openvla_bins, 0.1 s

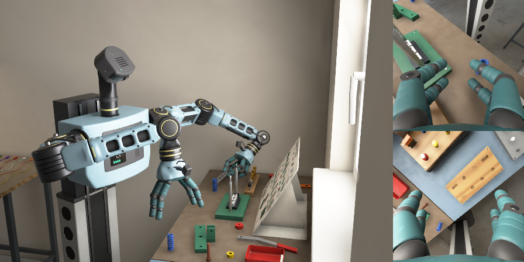R -54 207 1219, 11 99 12, -83 16 -53, 112, tips 19 -66 131, 19 66 131, -19 66 131, -19 -66 131. L 152 190 1990, -65 70 -29, -57 -19 80, 35, tips 18 25 131, 19 -26 131, -19 -25 131, -19 25 131. Base. Camera 1581, -2 -96 -26

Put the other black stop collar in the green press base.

128 128 128 128 128 128 255 128 128 128 128 128 128 128 128 128 128 128 128 120 126 143 129 157 135 79 128 128 128 128 128 128 128 128 128 128 128 128 128 128 128
